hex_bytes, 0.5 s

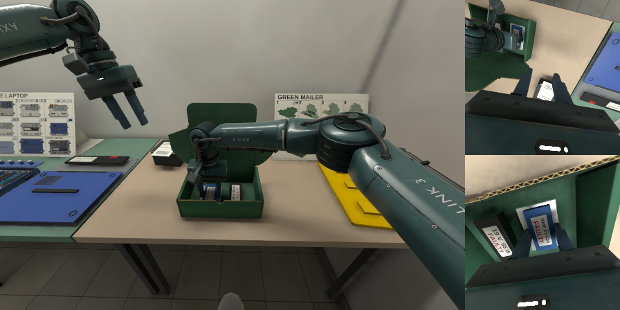R -73 381 366, -1 100 -1, -100 -1 3, 45. L -257 144 388, 21 98 0, -98 21 1, 40. Base. Camera 406, 0 54 84, 100 0 0

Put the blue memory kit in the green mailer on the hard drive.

7FE80680680080080077D800800800800800800FF2800800800
